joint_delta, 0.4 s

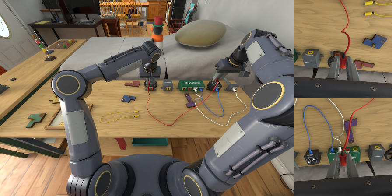R joints -21 18 -48 67 3 76 -25, 510 -404 295, 29 1 -96, 0 100 1, 14. L joints -9 45 51 69 -59 88 57, 529 -15 248, 28 0 -96, 0 100 0, 14. Torso joints 354. Base. Head 0 49. Camera 51 -1 645, 66 0 -75, 0 -100 0

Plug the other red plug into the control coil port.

R558593530581567340475486 L524584468522442407521486 B500500500
